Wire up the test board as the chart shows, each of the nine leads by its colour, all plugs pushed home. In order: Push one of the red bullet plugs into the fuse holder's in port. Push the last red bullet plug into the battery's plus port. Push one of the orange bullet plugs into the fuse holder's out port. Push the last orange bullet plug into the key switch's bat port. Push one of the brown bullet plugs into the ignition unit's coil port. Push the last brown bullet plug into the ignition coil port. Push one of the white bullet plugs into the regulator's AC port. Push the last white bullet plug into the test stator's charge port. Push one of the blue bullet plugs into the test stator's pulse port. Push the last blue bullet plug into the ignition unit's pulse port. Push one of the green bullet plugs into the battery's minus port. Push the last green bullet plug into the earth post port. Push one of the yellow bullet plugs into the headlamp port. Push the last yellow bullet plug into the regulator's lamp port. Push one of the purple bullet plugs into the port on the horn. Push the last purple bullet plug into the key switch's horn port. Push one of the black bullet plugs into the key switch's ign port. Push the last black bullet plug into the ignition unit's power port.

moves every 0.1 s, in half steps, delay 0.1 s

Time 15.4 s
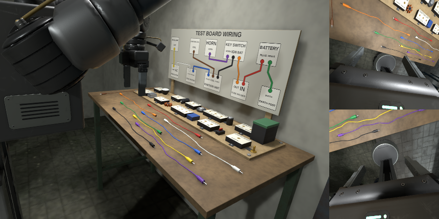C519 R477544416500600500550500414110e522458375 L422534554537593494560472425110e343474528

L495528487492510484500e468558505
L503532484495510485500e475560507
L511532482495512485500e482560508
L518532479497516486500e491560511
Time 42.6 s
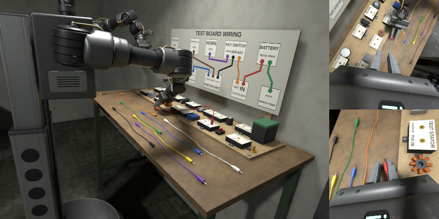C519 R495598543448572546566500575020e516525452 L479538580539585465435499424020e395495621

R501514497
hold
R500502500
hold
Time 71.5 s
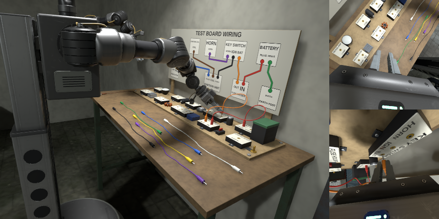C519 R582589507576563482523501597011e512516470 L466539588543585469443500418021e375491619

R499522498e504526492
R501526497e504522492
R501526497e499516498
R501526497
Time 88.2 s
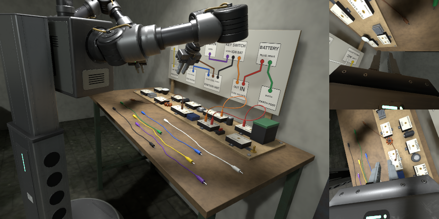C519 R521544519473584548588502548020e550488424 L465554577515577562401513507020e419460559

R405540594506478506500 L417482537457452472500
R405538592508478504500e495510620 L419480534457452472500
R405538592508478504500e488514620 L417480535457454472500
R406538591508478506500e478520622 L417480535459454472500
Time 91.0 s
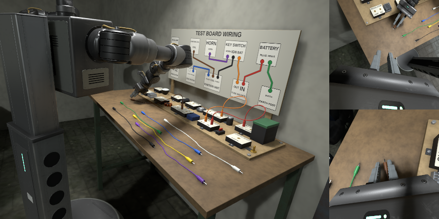C519 R454598583440572535551500586020e522522506 L396539606553585494489500401020e301488588

R500520500
R500512500
R499508498
hold
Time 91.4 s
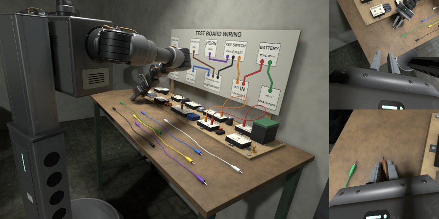C519 R454602583440572535551500586020e521526507 L396539606553585494489500401020e301488588

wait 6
R499500498500500500480
hold
hold
hold
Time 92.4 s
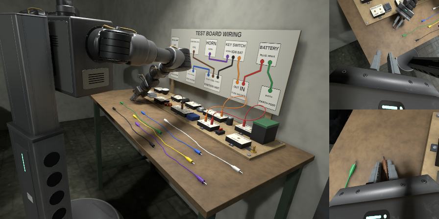C519 R454603583440572535551500586020e522526506 L396539606553585494489500401020e301488588

hold
hold
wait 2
R502466499e506470500
R506432500500498494500
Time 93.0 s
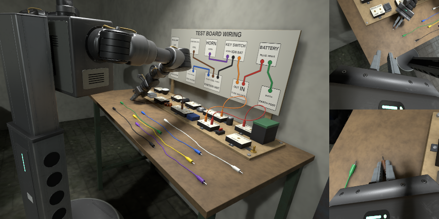C519 R454602583440572535551500586010e522526506 L396539606553585494489500401020e301488588

R522408501498490475500
R539404502493482456500
R565420505490476440500
R589446508490474434500e422366537
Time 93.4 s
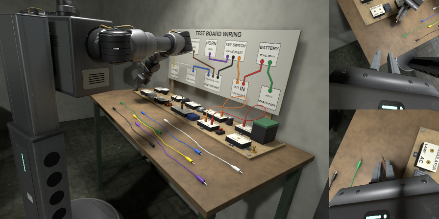C519 R460583583454584529542492590010e520507509 L396539606553585494489500401020e301488588

R607470510489472432500e414394534
R615484509491472431500
R615490509491474431500e419462534
R617490509491474429500e429490533
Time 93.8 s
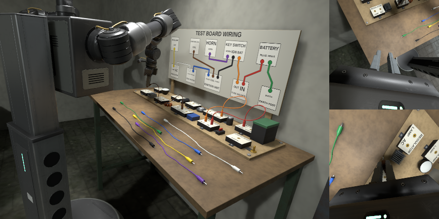C519 R482578585494598519517483597010e504485516 L396539606553585494489500401020e301488588

R617490509491474429500e441512533
R615492509491474429500e457528528
R617494509491472429500e469540526
R615496507491474431500e483550518
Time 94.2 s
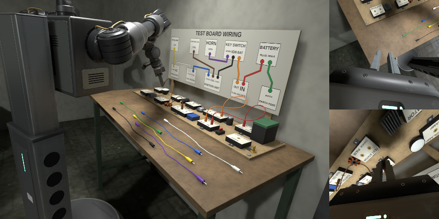C519 R506576588539591516490487599010e492486522 L396539606553585494489500401020e301488588

R611506509493478441500e500560513
R604520507495482453500e517566507
R573538505497488472500e516562505
R537550502e513556502
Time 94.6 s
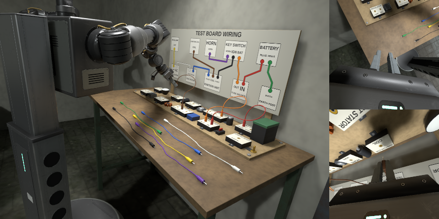C519 R528578590567571520472499596010e492497524 L396539606553585494489500401020e301488588

R511542501e511546501
R502526499e508530499
R499514498e506520500
R499508498e504512501
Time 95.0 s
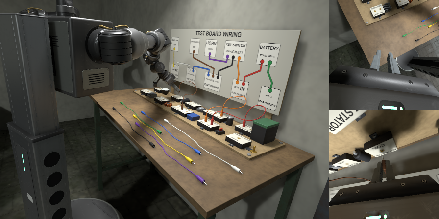C519 R531585590569569521471500596010e494506524 L396539606553585494489500401020e301488588

hold
R502500499
hold
hold
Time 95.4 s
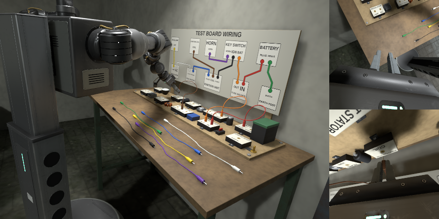C519 R531586590569569521471500596010e495508524 L396539606553585494489500401020e301488588

hold
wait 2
R498510501
R499520503502500499500
R499522503
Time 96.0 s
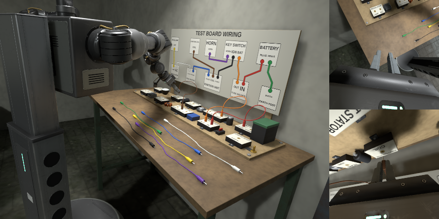C519 R530586590569570521471500596010e495508524 L396539606553585494489500401020e301488588

R500518500
R499520498
R499522498
R499524498500500500500e504526499
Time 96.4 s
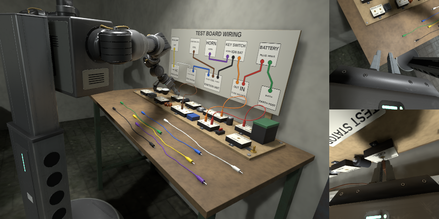C519 R530591590569569522471499596010e494512525 L396539606553585494489500401020e301488588

R500524500e503528497 Le500500500
R500526500
hold
R500512500
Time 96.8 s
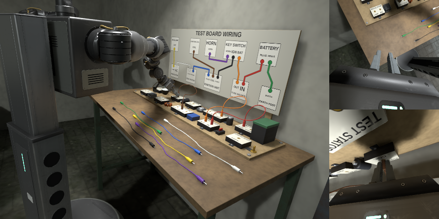C519 R530593590570568522471498596010e494516525 L396538606553585494489500401020e301488588

R499506498
hold
hold
hold
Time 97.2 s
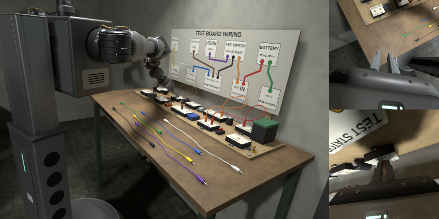C519 R530593590570568522471498596010e495515524 L396539606553585494489500401020e301488588

R499504498499500503510
hold
hold
hold
hold
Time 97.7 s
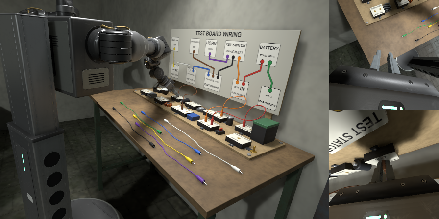C519 R530593590570568522471498596010e495515524 L396539606553585494489500401020e301488588

hold
R500502500
hold
R497496499
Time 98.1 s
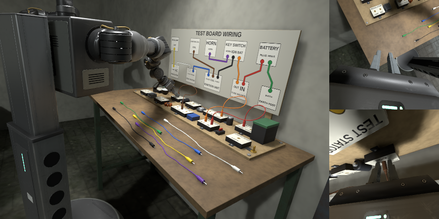C519 R530594590569569522471499596020e495515524 L396539606553585494489500401020e301488588

R480476492
R459452486501502502500
R442424484504508511500e499430498
R433404478510516524500e502400493
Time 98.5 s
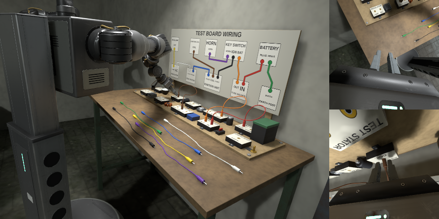C519 R527591589569569522471499596020e495511524 L396539606553585494489500401020e301488588

R434396468515526539500e513372477
R441404452519534550500e533366455
R458434419519536557500e578390425
R475470390519536557500e622438399
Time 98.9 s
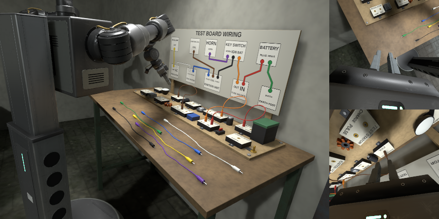C519 R513569582553582520490483598020e499487519 L396539606553585494489500401020e301488588

R489494375520538559500e646480376
R497504374520538559500e647510361
R499510374520538559500e639532345
R500510375522536558500e625546326
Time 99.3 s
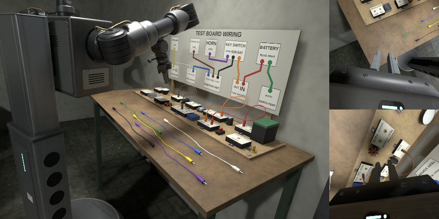C519 R509566562526594522520472594020e526480495 L396539606553585494489500401020e301488588

R504510380522536558500
R510512387520536559500
R519514390520536559500
R521516389522536558500
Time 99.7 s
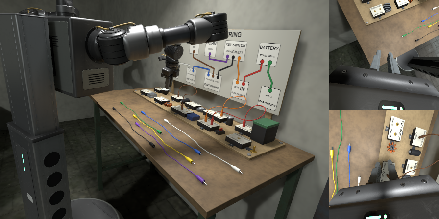C519 R511568534491593536559476577020e549492458 L396539606553585494489500401020e301488588

R506526388520532552500
R490540391517530545500
R475556407514524535500
R469566428511516526500
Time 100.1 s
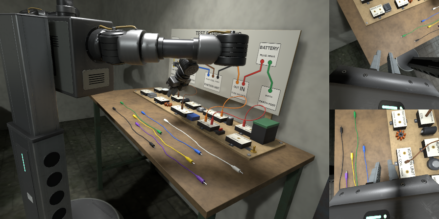C519 R513573513471581552580491560020e551509415 L396539606553585494489500401020e301488588

R478566455505508515500
R492558475
R499540492
R501526497
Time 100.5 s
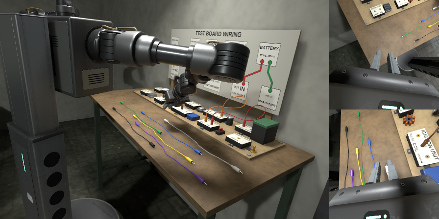C519 R508586500464572560586501551020e547516401 L396539606553585494489500401020e301488588

R500514500
R500506500
R500502500
hold
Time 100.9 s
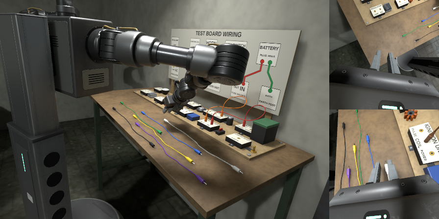C519 R508591499464572560586501551020e547517401 L396539606553585494489500401020e301488588

hold
hold
R499520498e503502508
R499540498e505508513
R499546498e505512513
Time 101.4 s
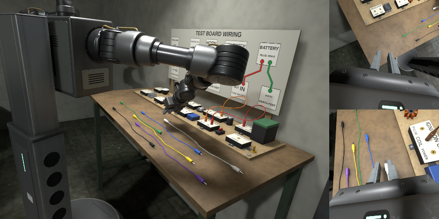C519 R508594499464572559586501551020e547518402 L396539606553585494489500401020e301488588

R499538498502500499500e503510509
R499530498e502510506
R502522499
R500512500
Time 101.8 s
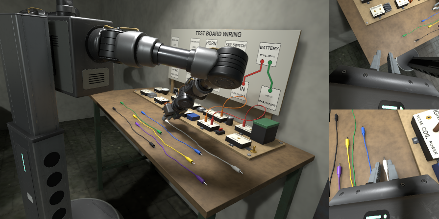C519 R508601499464572560586500551020e548520404 L396539606553585494489500401020e301488588

R500506500
hold
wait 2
R500500500500500500480
hold
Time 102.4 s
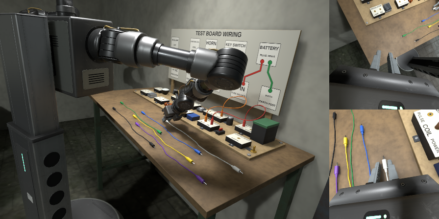C519 R509603499464572560586500551020e548521405 L396539606553585494489500401020e301488588

hold
hold
hold
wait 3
R500470500
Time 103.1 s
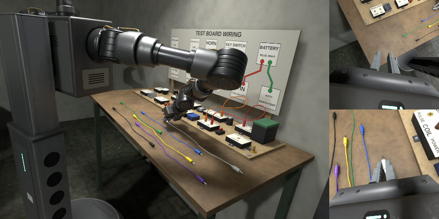C519 R509603499464572560586500551011e548521405 L396539606553585494489500401020e301488588

R497438503499498498500
R491410518501490489500
R483402537503480478500
R482420570504470467500
